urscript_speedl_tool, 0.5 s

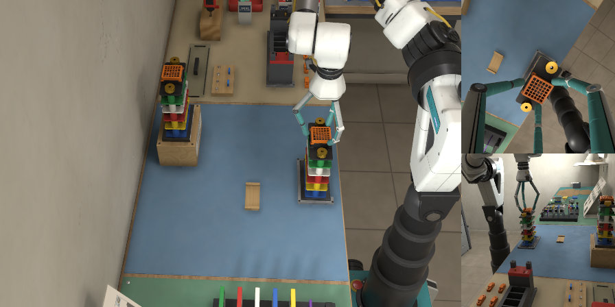R 209 1072 994, 1 100 0, 100 -1 -4, 61, tips 0 -37 200, 33 19 200, -32 18 199. Base. Camera 1283, -2 76 65, 100 2 0

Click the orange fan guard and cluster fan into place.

speedl(in_tool([0.002, 0.000, -0.011, 0.02, 0.00, 0.00]), a=5)
rq_move(168)
set_thumb([0.000, 0.000, 0.000])
set_index([-0.003, -0.002, 0.000])
set_middle([0.002, -0.001, 0.001])
set_base([0.000, 0.000, 0.000])
